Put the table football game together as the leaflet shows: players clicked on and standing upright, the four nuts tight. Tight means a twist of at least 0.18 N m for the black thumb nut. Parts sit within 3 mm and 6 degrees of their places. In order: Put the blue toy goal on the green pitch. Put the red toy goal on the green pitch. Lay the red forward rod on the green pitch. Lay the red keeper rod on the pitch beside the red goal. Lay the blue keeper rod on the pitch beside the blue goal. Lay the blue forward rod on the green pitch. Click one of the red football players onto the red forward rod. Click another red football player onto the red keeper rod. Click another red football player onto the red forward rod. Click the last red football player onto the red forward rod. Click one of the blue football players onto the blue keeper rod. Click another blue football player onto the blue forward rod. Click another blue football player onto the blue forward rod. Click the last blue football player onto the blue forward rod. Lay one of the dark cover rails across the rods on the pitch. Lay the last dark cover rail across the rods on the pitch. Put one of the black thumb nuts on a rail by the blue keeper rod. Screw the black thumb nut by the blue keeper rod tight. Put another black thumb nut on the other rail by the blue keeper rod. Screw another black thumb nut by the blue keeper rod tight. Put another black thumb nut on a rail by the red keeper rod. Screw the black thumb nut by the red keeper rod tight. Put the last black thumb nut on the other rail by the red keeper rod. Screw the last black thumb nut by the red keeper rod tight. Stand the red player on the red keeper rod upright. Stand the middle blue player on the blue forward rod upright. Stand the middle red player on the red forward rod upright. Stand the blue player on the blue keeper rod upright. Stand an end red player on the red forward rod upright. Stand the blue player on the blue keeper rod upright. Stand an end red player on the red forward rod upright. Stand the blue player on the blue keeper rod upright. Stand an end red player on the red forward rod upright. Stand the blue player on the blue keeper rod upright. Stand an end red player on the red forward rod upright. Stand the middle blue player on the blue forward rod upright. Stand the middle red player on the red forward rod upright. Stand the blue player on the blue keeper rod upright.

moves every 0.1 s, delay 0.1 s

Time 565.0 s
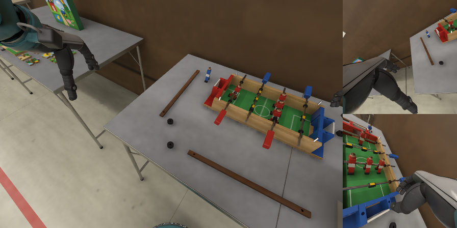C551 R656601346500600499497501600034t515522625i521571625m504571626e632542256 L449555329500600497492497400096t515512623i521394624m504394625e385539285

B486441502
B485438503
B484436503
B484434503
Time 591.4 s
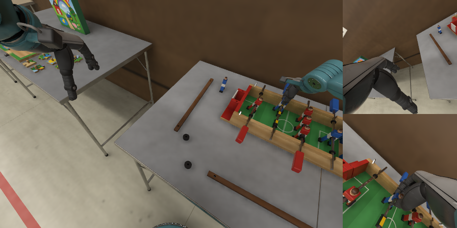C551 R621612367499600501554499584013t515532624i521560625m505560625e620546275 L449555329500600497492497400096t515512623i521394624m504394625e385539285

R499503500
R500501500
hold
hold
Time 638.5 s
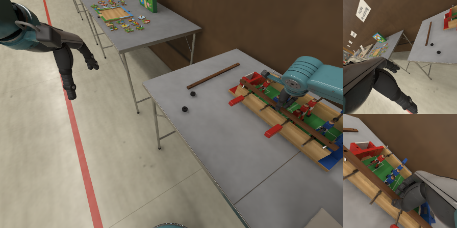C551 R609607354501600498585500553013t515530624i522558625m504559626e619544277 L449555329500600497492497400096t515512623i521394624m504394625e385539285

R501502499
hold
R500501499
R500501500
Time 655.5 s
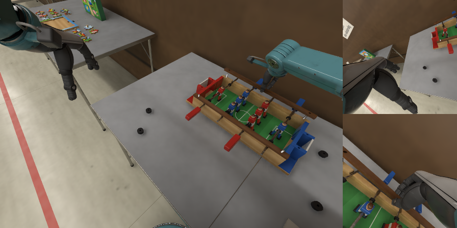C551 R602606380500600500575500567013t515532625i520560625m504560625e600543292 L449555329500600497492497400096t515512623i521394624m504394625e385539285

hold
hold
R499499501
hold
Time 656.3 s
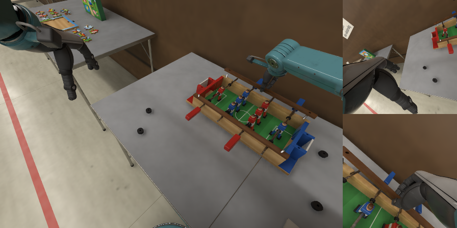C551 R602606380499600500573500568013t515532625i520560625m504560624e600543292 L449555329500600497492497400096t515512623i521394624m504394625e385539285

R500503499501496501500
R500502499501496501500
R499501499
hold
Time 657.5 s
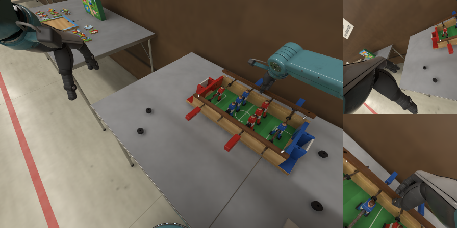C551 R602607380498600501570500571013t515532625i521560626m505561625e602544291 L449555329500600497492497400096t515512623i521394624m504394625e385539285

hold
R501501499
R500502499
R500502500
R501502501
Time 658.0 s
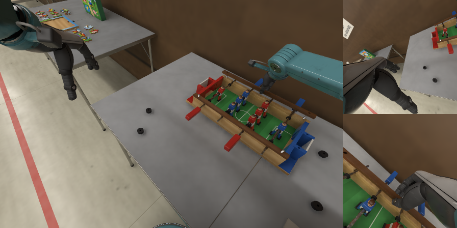C551 R602608379498600502570500571013t515532625i521560626m505561625e603545291 L449555329500600497492497400096t515512623i521394624m504394625e385539285

R500503500
R499504499
hold
R500500500
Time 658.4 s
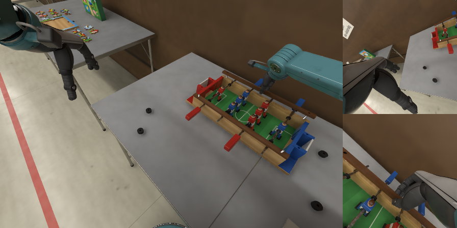C551 R602608380498600502570500571013t515532625i521560626m505561625e603545291 L449555329500600497492497400096t515512623i521394624m504394625e385539285

hold
hold
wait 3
R500498500500502500500
R500496500500503500500
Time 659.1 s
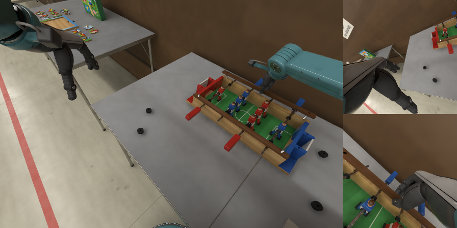C551 R602608379498600501570500571013t515532625i521560626m505561625e603544291 L449555329500600497492497400096t515512623i521394624m504394625e385539285

hold
R499498500
hold
hold
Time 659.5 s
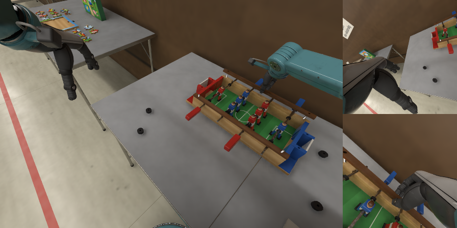C551 R602607379498600502572500569013t515532625i521560626m505561625e602544291 L449555329500600497492497400096t515512623i521394624m504394625e385539285

hold
hold
R500499500500501499500
hold
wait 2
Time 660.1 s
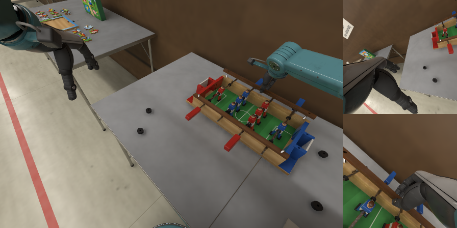C551 R602606379499600502572499569013t515532625i521560626m505561625e602544291 L449555329500600497492497400096t515512623i521394624m504394625e385539285

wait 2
R500500500499499500500
R499502500
R499503500t500514496
R500503500
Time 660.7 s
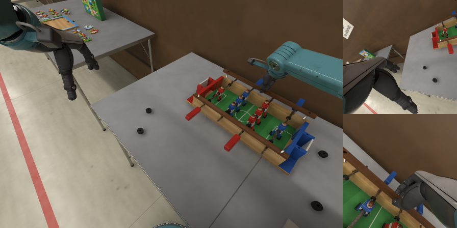C551 R601607379499600501572500570013t515532625i521560626m505561625e602544291 L449555329500600497492497400096t515512623i521394624m504394625e385539285

R501503500
R501502499
hold
hold
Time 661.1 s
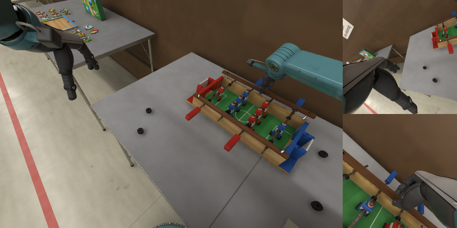C551 R602608379499600501572500569013t514532625i521560625m505561625e602545291 L449555329500600497492497400096t515512623i521394624m504394625e385539285

R500502500
R501502501
R500503500
R499503499
R499504499
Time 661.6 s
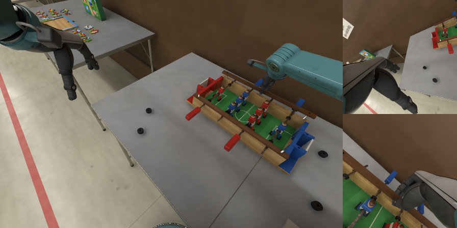C551 R602608379499600501572500569013t514532625i521560625m505561625e602545291 L449555329500600497492497400096t515512623i521394624m504394625e385539285

R500500500
hold
Rt502515496
hold
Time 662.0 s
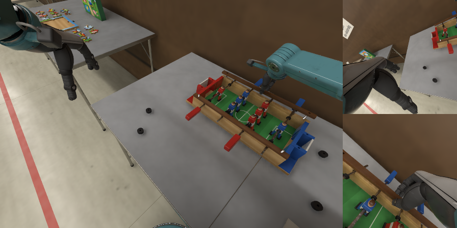C551 R602608379499600501572500569013t514532625i521560625m505561625e602545291 L449555329500600497492497400096t515512623i521394624m504394625e385539285

hold
hold
R500498501500501500500
R500497501500502500500
R500497501500502500500
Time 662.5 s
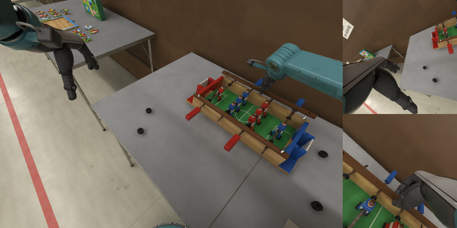C551 R602607379499600501573500569013t514532625i521560625m505561625e601544292 L449555329500600497492497400096t515512623i521394624m504394625e385539285

R500498501500503500500
hold
hold
hold
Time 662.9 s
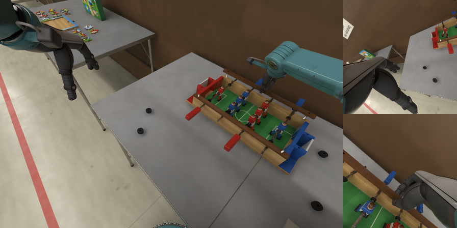C551 R602607380499600501575500567013t514532625i521560625m505561625e600544292 L449555329500600497492497400096t515512623i521394624m504394625e385539285

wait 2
R500499499
hold
R500499499501499500500
Rt503515495m499495498
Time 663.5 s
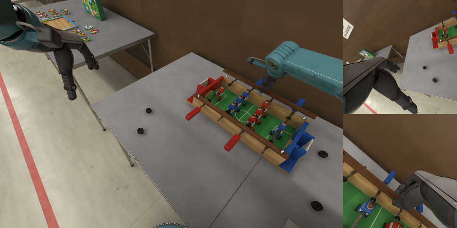C551 R602606379499600501574500567013t514532625i521560625m505561625e601544292 L449555329500600497492497400096t515512623i521394624m504394625e385539285

R501500500500500500500
R500500500
hold
hold
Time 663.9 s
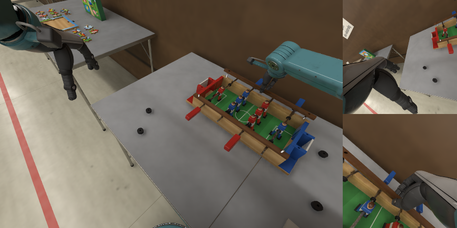C551 R602606379499600501574500567013t515532625i521560626m504560625e601544292 L449555329500600497492497400096t515512623i521394624m504394625e385539285

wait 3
R500501501500498500500
R500502501500496500500
R500503501
R500503500
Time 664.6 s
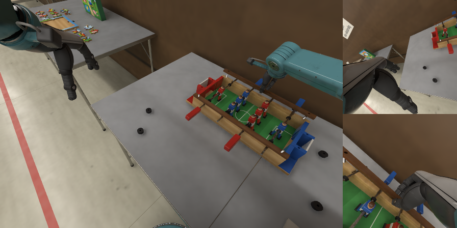C551 R602607380499600501572500570013t515532625i521560626m504560625e602545291 L449555329500600497492497400096t515512623i521394624m504394625e385539285

R500503499
hold
hold
R500500500
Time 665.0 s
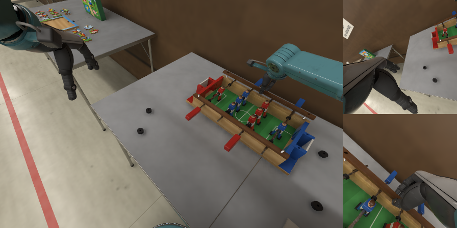C551 R602608379499600501572500570013t515532625i521560626m504560625e602545291 L449555329500600497492497400096t515512623i521394624m504394625e385539285

R501501501t501515496
hold
R499501500
R498501499
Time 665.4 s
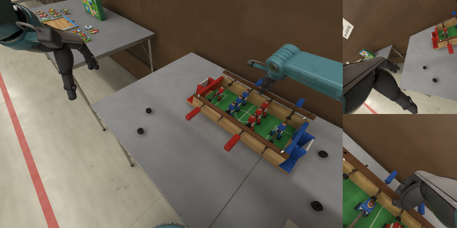C551 R602608380499600501572500570013t515532625i521560626m504560625e602545291 L449555329500600497492497400096t515512623i521394624m504394625e385539285

R499502499
R501502500
R501503500
R500504500
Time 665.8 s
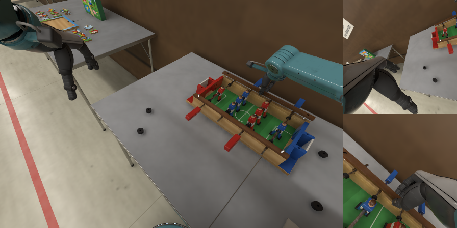C551 R602610379499600501572500570013t515532625i521560626m504560625e601546291 L449555329500600497492497400096t515512623i521394624m504394625e385539285

R500505500
R500506500
R500506500
R500505500
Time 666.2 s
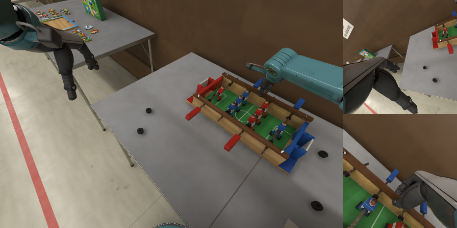C551 R602612379499600501572500570013t515532625i521560626m504560625e601547291 L449555329500600497492497400096t515512623i521394624m504394625e385539285

R500505500
R500504500
hold
hold
R500502500t501511497i500492498m500497499
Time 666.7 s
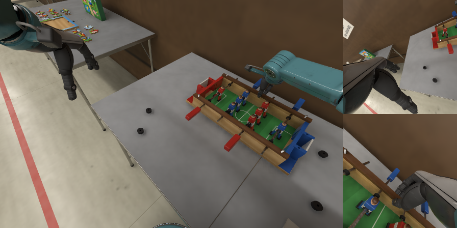C551 R602613379499600501572500569014t515531625i521560626m504561625e600548292 L449555329500600497492497400096t515512623i521394624m504394625e385539285

Rt500504499i500497499m500499499
Rt500499500i500501500m500501500
Rt500499500i500501500m500501500
Rt500498500i500502500m500502500
Rt500498500i500502500m500503500
Rt500495500i500506500m500506500
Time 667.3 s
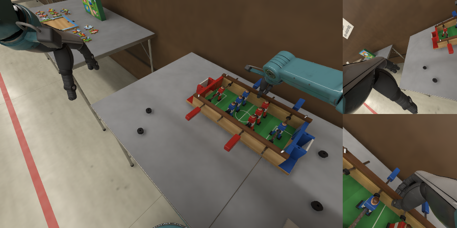C551 R602613379499600501572500570019t514529625i521562626m504563625e600548291 L449555329500600497492497400096t515512623i521394624m504394625e385539285

Rt501492499i500509499m500509500
Rt501494499m500506500
Ri500504500
hold
